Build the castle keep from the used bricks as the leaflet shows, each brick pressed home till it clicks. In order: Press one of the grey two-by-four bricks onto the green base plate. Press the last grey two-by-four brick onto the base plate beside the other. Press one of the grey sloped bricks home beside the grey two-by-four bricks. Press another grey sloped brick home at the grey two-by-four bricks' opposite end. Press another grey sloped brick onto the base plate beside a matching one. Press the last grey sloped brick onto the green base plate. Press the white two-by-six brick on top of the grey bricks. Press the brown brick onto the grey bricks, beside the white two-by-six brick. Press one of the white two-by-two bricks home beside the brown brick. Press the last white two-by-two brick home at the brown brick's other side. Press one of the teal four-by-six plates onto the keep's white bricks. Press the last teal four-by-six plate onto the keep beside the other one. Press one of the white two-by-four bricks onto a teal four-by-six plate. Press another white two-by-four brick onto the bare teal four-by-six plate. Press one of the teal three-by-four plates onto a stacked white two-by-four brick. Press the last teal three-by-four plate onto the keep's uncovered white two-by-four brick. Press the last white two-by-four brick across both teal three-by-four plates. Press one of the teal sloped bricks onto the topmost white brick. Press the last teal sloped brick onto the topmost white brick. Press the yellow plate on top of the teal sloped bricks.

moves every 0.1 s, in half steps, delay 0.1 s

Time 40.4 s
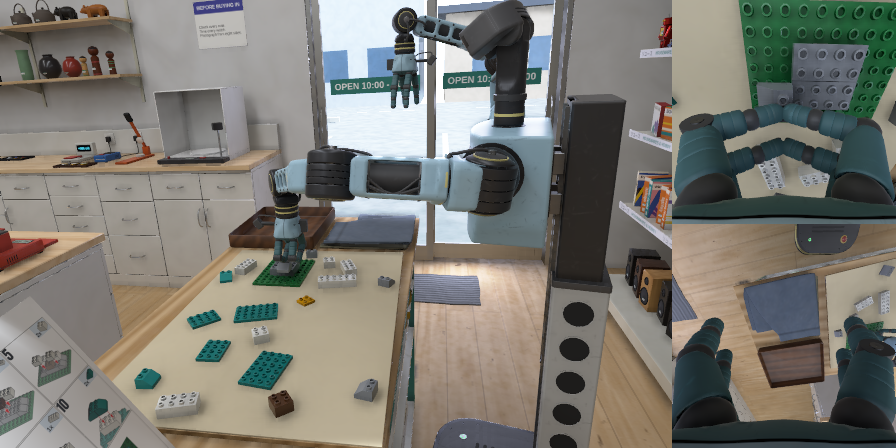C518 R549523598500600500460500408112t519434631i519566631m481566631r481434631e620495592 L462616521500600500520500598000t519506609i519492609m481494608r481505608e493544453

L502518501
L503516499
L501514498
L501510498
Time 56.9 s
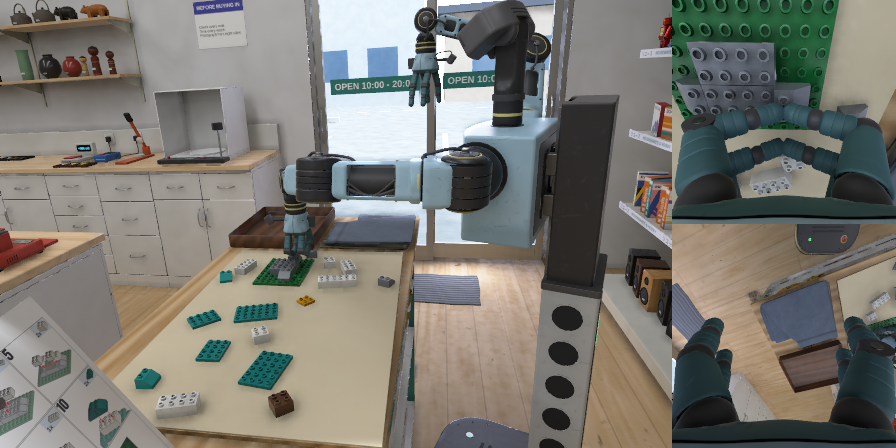C518 R565523604500600500446500416112t519434631i519566631m481566631r481434631e634495587 L466620542501600499521501598000t519506609i519493609m481494608r481505607e486549470

L501506498502500501500
L501506498
L501510498
L501514498
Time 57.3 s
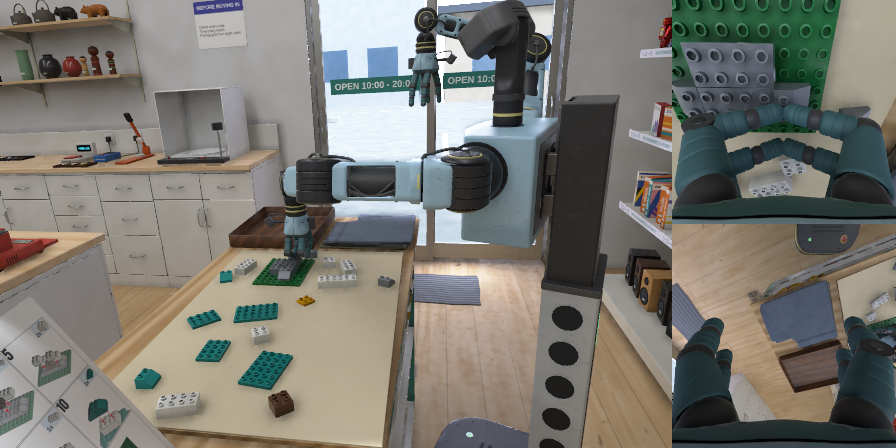C518 R565523604500600500446500416112t519434631i519566631m481566631r481434631e634495587 L466621542500600500521500598000t519506609i519493609m481494608r481505607e486550469

L502520501
L502524501
L502524501
L503526499
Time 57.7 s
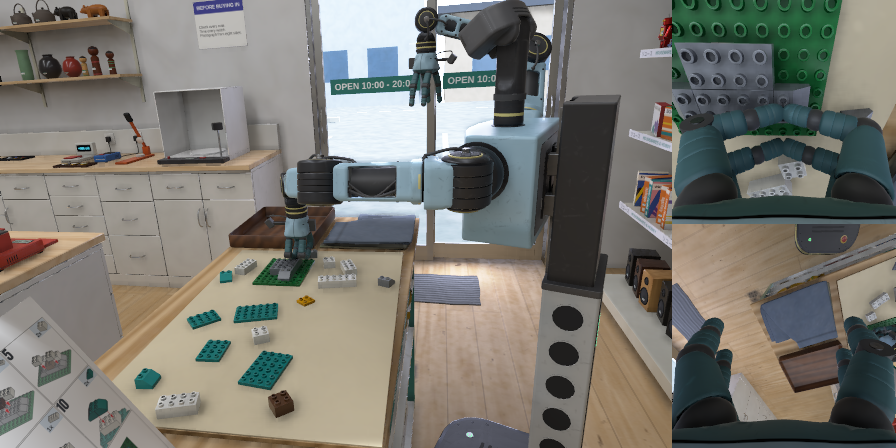C518 R565523604500600500446500416112t519434631i519566631m481566631r481434631e634495587 L466622542499600500520500598000t519506608i519492608m481494608r481505607e486551470

hold
hold
hold
L502508496
L500496496t500497499i500507498m500504497r500496497e499492502
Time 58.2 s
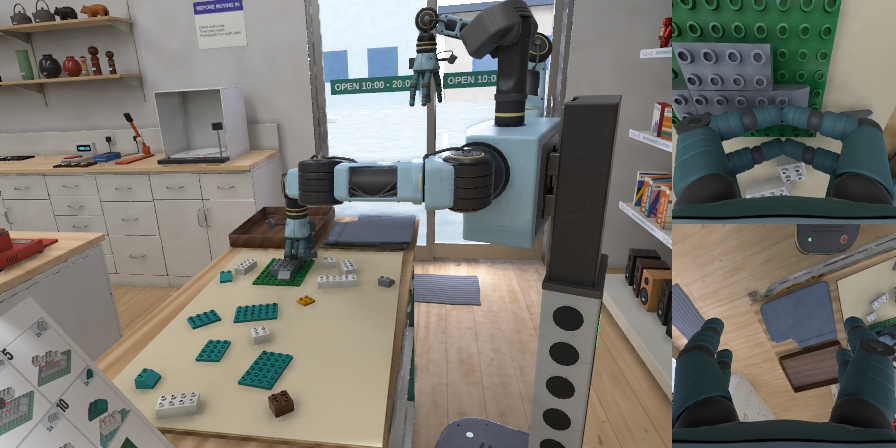C518 R565523603500600500446500416112t519434631i519566631m481566631r481434631e634495587 L466623542499600501520500598000t519505607i519492607m481494608r481505607e486551470

L500494496t500499499i500502499m500501499r500499499
Lt500501499i500498499m500499500r500501500
Lt500502499i500497499m500498500r500502500
hold
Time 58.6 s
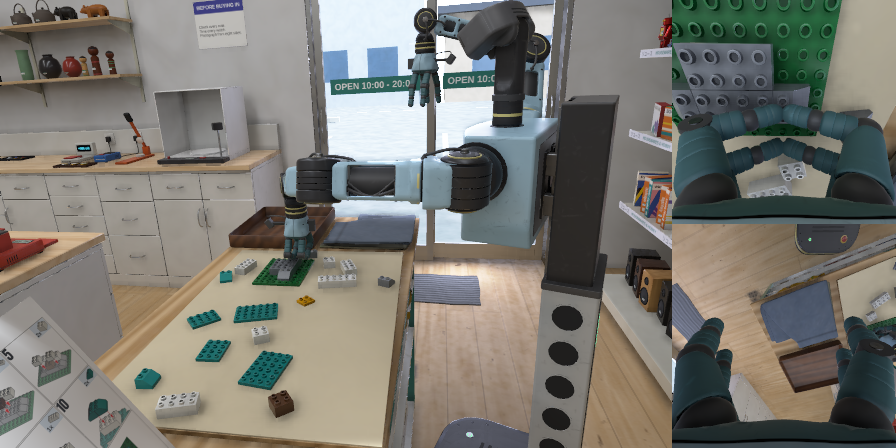C518 R564523604500600500446500416112t519434631i519566631m481566631r481434631e634495587 L466622542500600500521500598000t519506607i519491607m481493608r481506608e486550470

Lt500503501i500500501m500498500r500503500
Lt500506501i500497501m500495500r500506500
L501496498t500505502i500497502m500495501r500506501
L501494498t500504501i500496502
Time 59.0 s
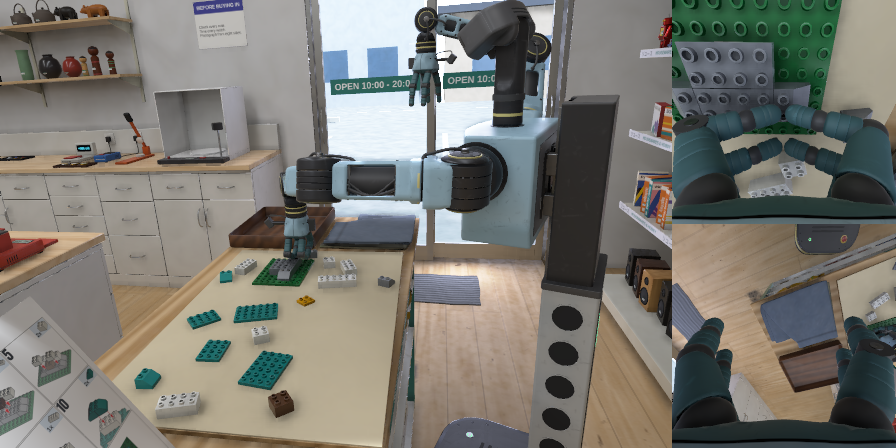C518 R565523604500600500446500416112t519434631i519566631m481566631r481434631e634495587 L466622542500600500521500598004t519510608i519490607m481490608r481509608e486550470

L502490496t500502501i500496502
L502488496i500498501
hold
hold
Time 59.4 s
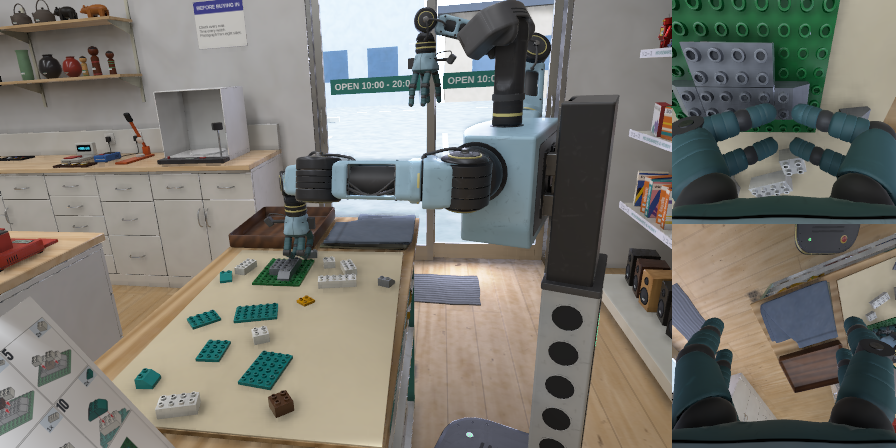C518 R565523604500600500446500416112t519434631i519566631m481566631r481434631e634495587 L466621542500600500521500598012t519514609i519486609m481487609r481513609e486549469

hold
L501498498
hold
L505496503
L525488531500494500500
L547482561500488500500
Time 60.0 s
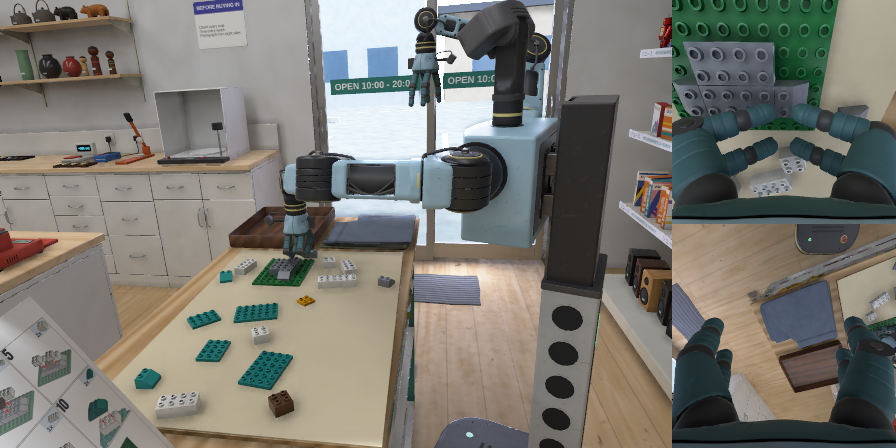C518 R565523604500600500446500416112t519434631i519566631m481566631r481434631e634495587 L466620542501600500521500598012t519514609i519486609m481487609r481513609e486549469

L561482583499482502500
L564488587501482503500
L547492561
L524496529502494501500
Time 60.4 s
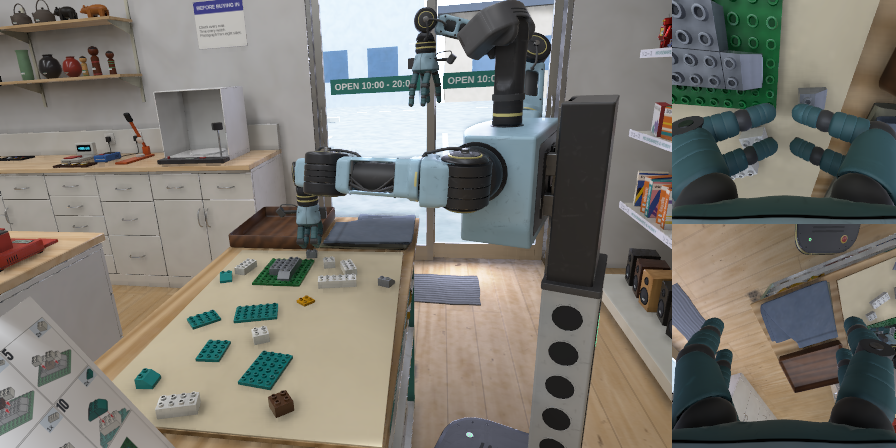C518 R565523604500600500446500416112t519434631i519566631m481566631r481434631e634495587 L475617554500600499512501599012t519514609i519486609m481487609r481513609e491548481

hold
hold
hold
L499510497
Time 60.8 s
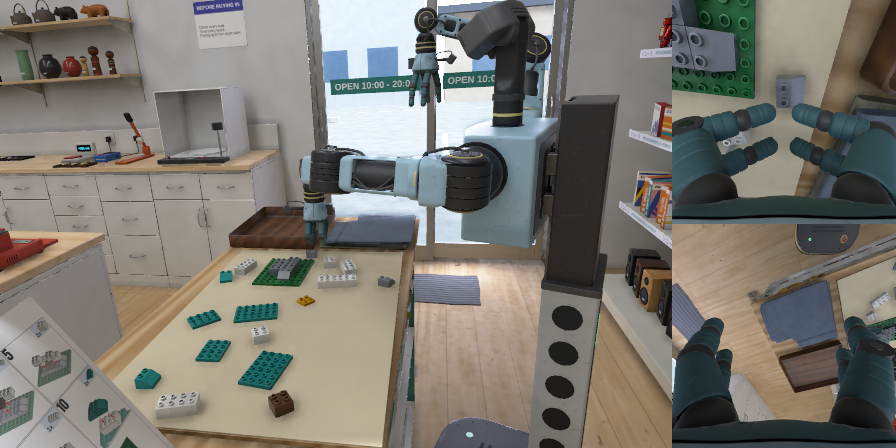C518 R565523604500600500446500416112t519434631i519566631m481566631r481434631e634495587 L478617558500600500509500600012t519514609i519486609m481487609r481513609e492549484

L499520497
L499528497
L499526497
L499522497
